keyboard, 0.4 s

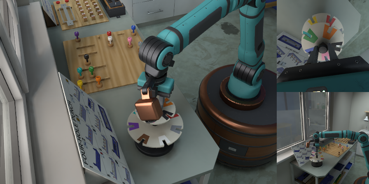R 43 749 699, 0 100 0, 92 0 -38, 31. Camera 956, -2 70 71, 100 2 0

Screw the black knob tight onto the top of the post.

> s1 e44 x31
